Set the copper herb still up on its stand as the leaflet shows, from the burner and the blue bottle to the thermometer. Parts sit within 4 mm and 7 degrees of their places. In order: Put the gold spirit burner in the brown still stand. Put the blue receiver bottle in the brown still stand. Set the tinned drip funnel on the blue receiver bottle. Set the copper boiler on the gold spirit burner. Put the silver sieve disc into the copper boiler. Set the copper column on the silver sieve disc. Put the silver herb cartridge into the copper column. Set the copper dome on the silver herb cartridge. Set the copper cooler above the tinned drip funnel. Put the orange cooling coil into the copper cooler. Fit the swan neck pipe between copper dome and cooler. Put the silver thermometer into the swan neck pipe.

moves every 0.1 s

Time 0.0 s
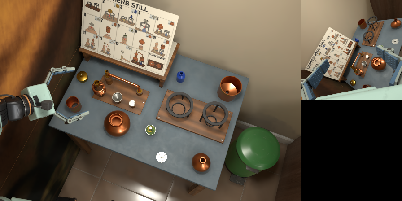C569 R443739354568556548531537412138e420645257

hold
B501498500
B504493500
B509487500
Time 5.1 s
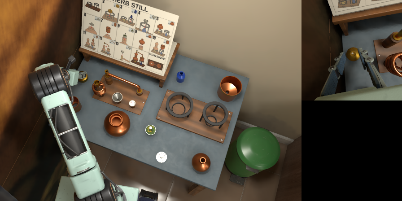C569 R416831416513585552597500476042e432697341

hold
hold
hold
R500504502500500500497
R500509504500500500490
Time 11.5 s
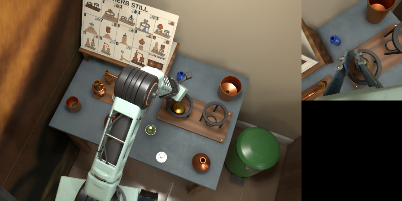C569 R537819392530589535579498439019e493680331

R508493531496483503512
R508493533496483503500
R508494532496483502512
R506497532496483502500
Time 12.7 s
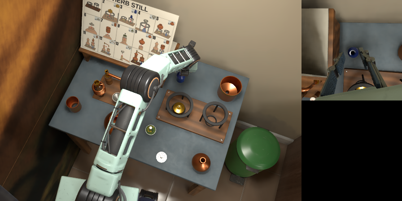C569 R538825418501596529600500493047e494703344

hold
R500504501501500500496
R500509502501500500490
R501514503
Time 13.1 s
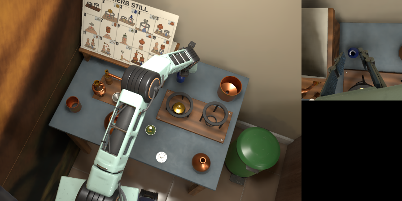C569 R538827418502595530600500493040e495704344

R501515503500500499493
R501513502
R500510502
hold
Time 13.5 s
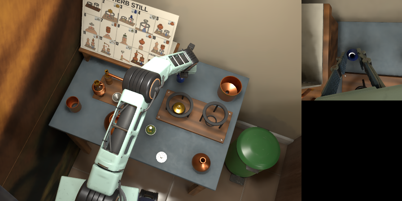C569 R538832419502595530600500493033e495709346

hold
R500500500
R500500500500500500467
hold
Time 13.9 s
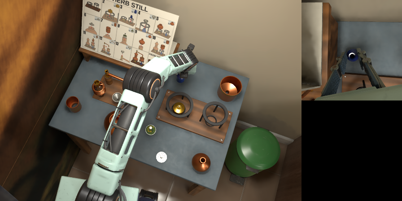C569 R538833419502595530600500493030e496709346

hold
hold
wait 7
R499500500
hold
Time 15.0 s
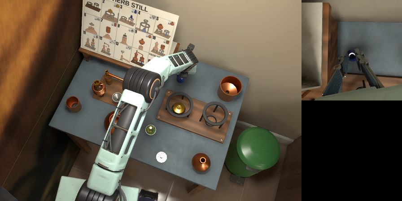C569 R538833419502595530600500493021e495709346

hold
hold
R501494499
R502487497500502500500
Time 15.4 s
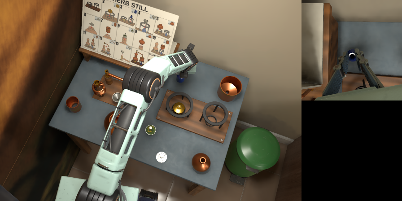C569 R538832419502595530600500493021e495708346

R508476489500505500500
R513470481500507501500
R519465475500509501500
R522464471500511500500
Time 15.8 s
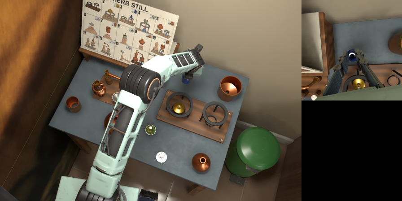C569 R544820412505595530599500483021e495697341

R522465469499511500500
R523466467499511501500e501471481
R524468465499511501500e503473480
R525471463499511500500
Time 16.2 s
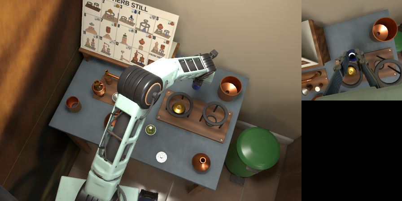C569 R554805397509595529594501467021e495683333

R524475460499511500500
R523480458500511500500
R524485455500511500500
R523490454499511501500
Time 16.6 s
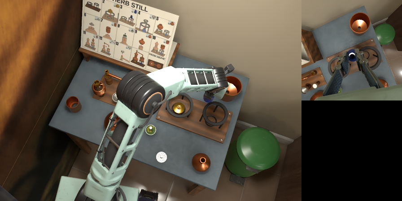C569 R565795376515595527586501450021e496674324

R520497460499509501500
R517503465499508500500
R510513479500507500500
R504523491500506500500
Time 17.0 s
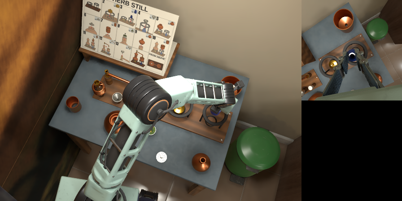C569 R572798364517595525580502440021e499672320

R502533497499504500500
R500534500
R500528500500501499500
R500517500
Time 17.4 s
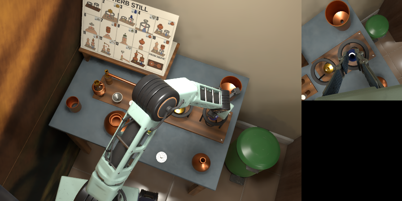C569 R572812363518596523578501437021e505679323

R499507500
R500502500
hold
hold
R500506499
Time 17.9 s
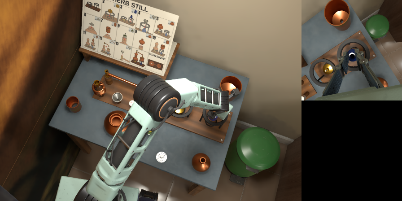C569 R572813364518596523578501437021e506680324

R501512499
R501517500
R500519501e513510499
R500521500
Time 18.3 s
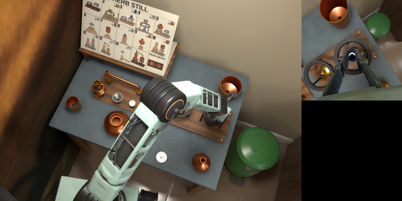C569 R572821363518596523578500437021e510684324

R501520500
R500517500
R499513500
R499509500
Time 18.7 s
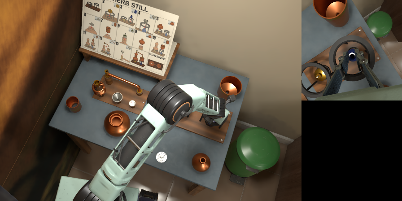C569 R572828363518596523578501437021e514689325

R500506500
R500503500
R500501500
hold
R500500500
R500500500500500500510
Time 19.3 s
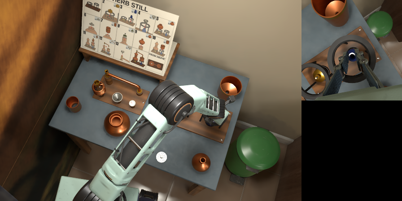C569 R572829363518595523578501437021e515690324

R500500500500500500506
hold
hold
hold
hold
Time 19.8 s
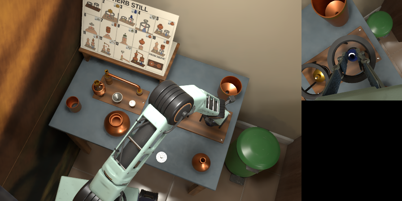C569 R572829363518595523578501437028e515690324

R500494499
R499487498
R498478498
R497472497
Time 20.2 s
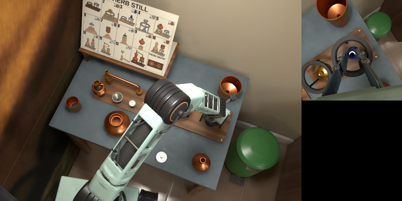C569 R572822363518595524578501437028e512686324

R497469496
R495472497499499500500
R486477502498496500500
R475484507498494501500
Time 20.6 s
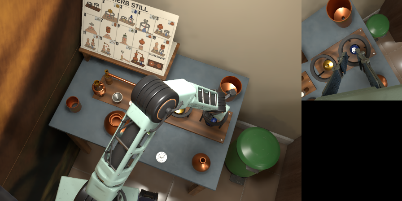C569 R567811363518596523580500440028e504678322

R464487513497491501500
R455489516496489501500
R452491517496489501500
R451492518496489501497
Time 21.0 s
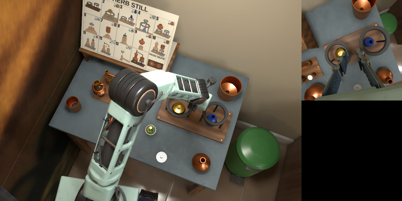C569 R550806369513597521588498452028e491672324

R452494517496489501497
R450496517496488501500e472494503
R450498515496488501500e474495502
R450500514496489501500
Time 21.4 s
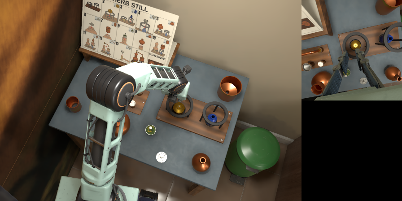C569 R525804377509598517596497471025e478669326

R448504513496489501500
R450506512496488501500e468504508
R449507511496488501500
R448509510497488501500
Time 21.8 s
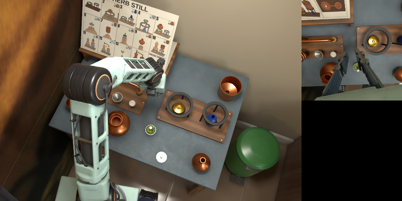C569 R503807382505599512599496488025e464671329

R449511508497489501500
R449513507496489501497e469510507
R450515507496488501500e469513508
R450516507496488501500
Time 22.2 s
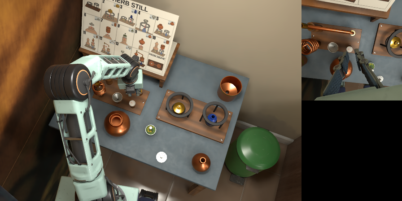C569 R483812384503600508600497504022e451675332

R452518507497489501500
R454520506497489501500
R458524505497489501500
R468525504497491501500
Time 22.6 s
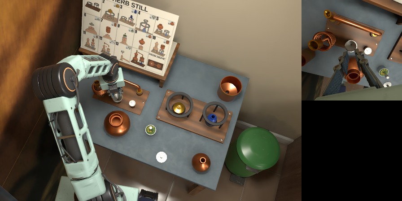C569 R461823387501600502597499523022e441682335

R480522502498493501500
R491515501499496501500
R498507500
hold
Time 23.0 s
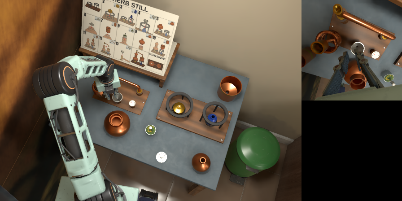C569 R457828387500600500596500528022e439687338

R500500500e498500500
Re498501500
hold
R501500500500500500497
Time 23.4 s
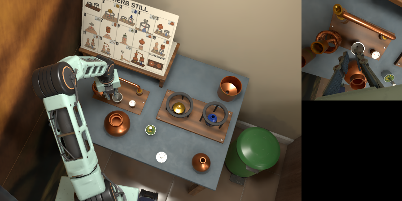C569 R457828388500600500596500527021e439688338

R500504500
R500509500500499500496
R499513501
R500515501501500500497
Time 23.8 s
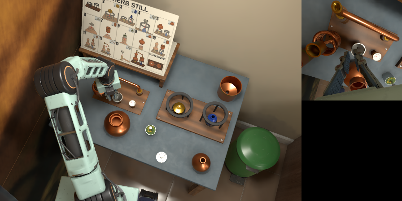C569 R457832388500600500596500528014e439690340

R500514500
R500511500
hold
R500502500
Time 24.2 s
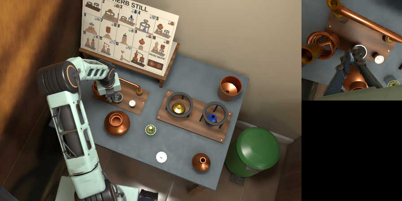C569 R457836388500600501596500528012e439693342

hold
R500500500500500501488
hold
hold
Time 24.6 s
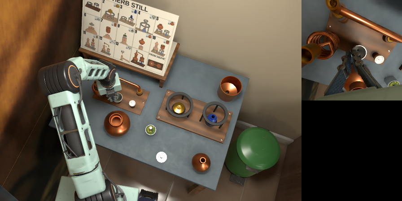C569 R457836388499600501596500528005e440693342

hold
hold
hold
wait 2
R500493500
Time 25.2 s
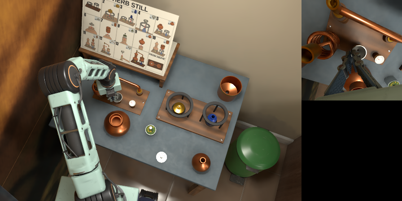C569 R457836388499600501596500528004e440693342

R501486500
R508481499
R518478498
R532475496
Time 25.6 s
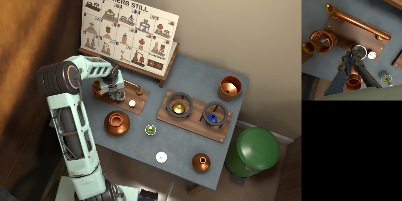C569 R461829387499600501596500528004e442687339

R542475495499500501500
R548476494
R549477494
R550479493e521491497
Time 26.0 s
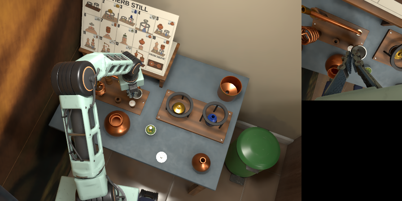C569 R484817385498600501596501528004e453680337

R550481493499500501500e519495498
R550482492
R550483490
R551484488500500501500
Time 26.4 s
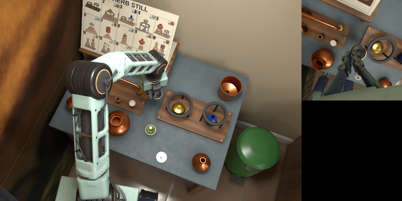C569 R506809380497600500596503528004e463678335

R552486487
R551488486
R551489485
R551490485500500500500
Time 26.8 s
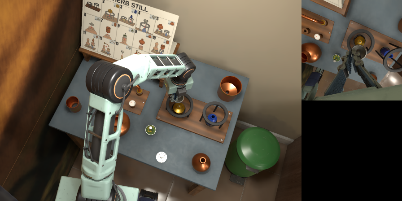C569 R529803374496600500596504528004e476677334

R552491484
R551492483499500501500
R552492483e527513502
R551495484e527515502
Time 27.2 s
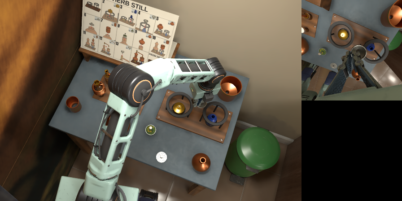C569 R552800367495600499596506528004e489681333

R547499485e529515499
R540504486500501500500e527515498
R528511490e522515500
R513522496e514515504
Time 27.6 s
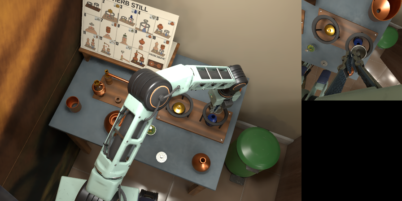C569 R567803362494600498596506528004e501688333

R503529500e509516506
R500526501e506513505
R500518500e504510504
R500509500e502505502
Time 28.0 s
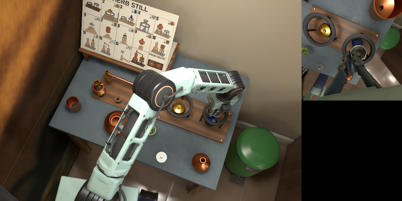C569 R567813362494600499596506528004e504694335

Re501502501
hold
hold
R500503500500500501500
R501506500
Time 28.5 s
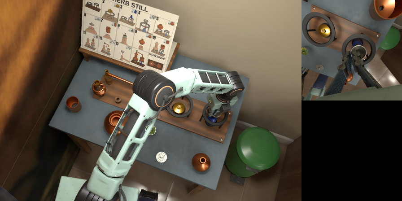C569 R567813362494600499596506528004e504694335

R501508500
R500508500
R500507500
R500507500
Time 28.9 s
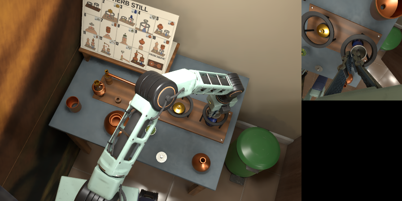C569 R567817362493600499596507528004e506697336

R500507500
R500507499
R501507499
R500507500
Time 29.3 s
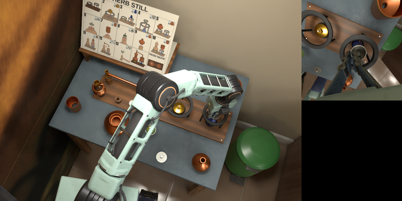C569 R567820362494600499596507528004e506699336

R500506500
R500504500
R500502500
hold
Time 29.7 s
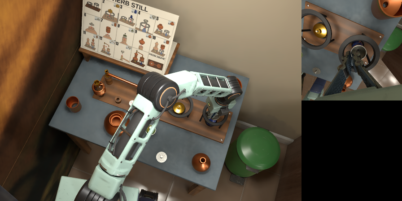C569 R567822362493600499596507528004e507700336

hold
R500500500500500500510
R500500500500500500503
hold
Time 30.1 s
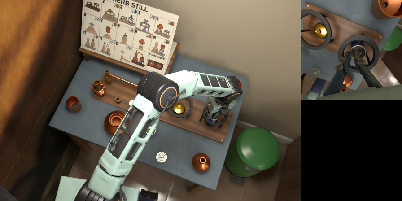C569 R567822362494600499596507528009e507700336

hold
hold
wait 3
R501494500
R501487500
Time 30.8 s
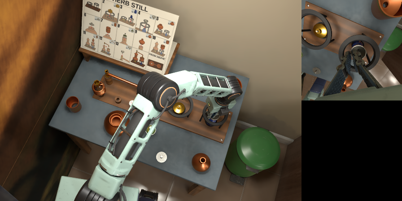C569 R567822362493600499596507528008e507699336

R501477501500501500500
R498470501499502500500
R486467503499504500500
R472468507498507500506
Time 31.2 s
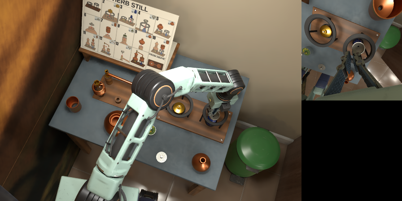C569 R565809363494600498597507524008e502692335

R462474509497508499500
R454480510497509499513
R451485510497509500500
R450488510497509500511
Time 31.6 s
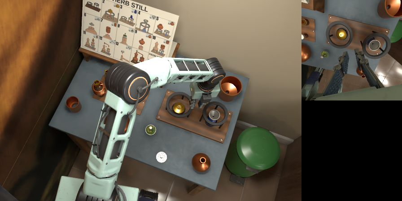C569 R546800367495600496599506511023e485682335

R450491510497509500500
R450493510497509500511
R449494510497508500500
R449495510497508500511
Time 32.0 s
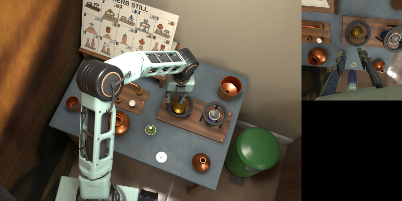C569 R523796371495600493600505497039e468677334

R449496508497509500500
R448497506498509499510
R448499504498509499500
R450500501498509500507
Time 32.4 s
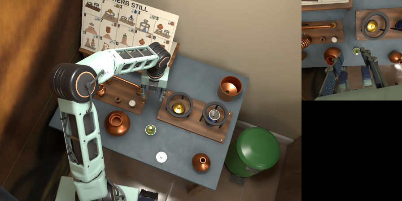C569 R501795374495599491599503483055e453674331

R457502499502508498500
R464503497506508496506
R467505495510509495500
R470506494512509493506
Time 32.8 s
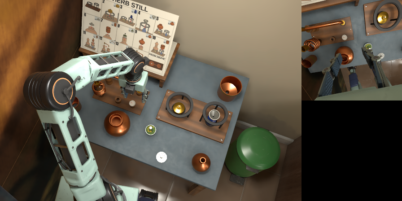C569 R483797373500600499596500470066e441669323

R471508490513509492500
R472509487514509492505
R476511484514509493500
R479514482513509493506
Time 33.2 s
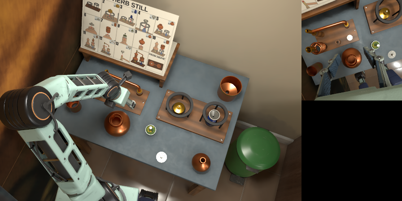C569 R471801367513597520590497457075e433662310

R482516481513510492500
R483517480513510491505e512496502
R485519481513509491500e510504514
R486521485513509492500e492517522
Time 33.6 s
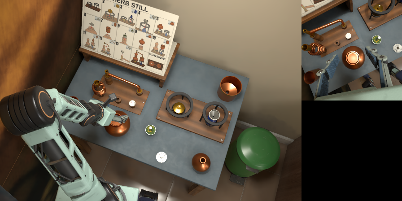C569 R464808359529589535582496443085e435662310

R488524490513509493500e474530527
R492527494513508493500e464540527
R498522499510506495500e469537520
R501515501507505497500e479527513
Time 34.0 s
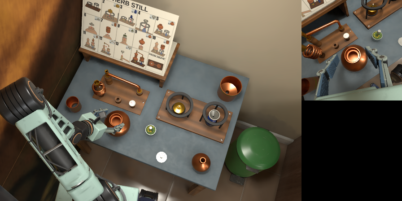C569 R460819355542578546574500433085e422677321

R501507501e491514507
R501503500501500499500e498505503
hold
hold
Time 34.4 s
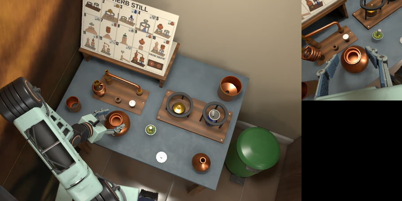C569 R460821356544576548573501431085e419681323

R501504502499500500496
R501510503499501500489
R502515504
R502516504500500500496
